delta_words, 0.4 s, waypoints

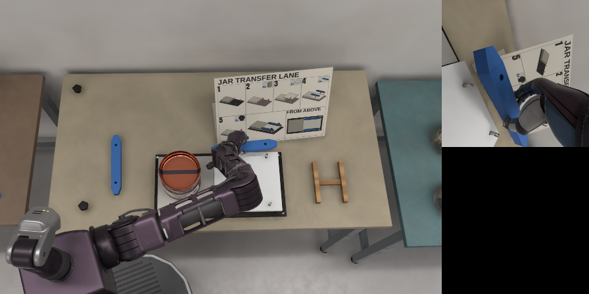R 117 1481 604, 57 82 3, -11 4 99, 30, tips 13 18 105, 21 61 106, 5 61 105, -8 36 47, -18 35 43. Base. Camera 1608, 2 93 38, 100 -3 0

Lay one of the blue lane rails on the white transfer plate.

R right 15 down 34 near 9 tipaway 2 cw 4 tipleft 1 close 15t503529490i497484496m500487496r500499501l500500500 B500500500
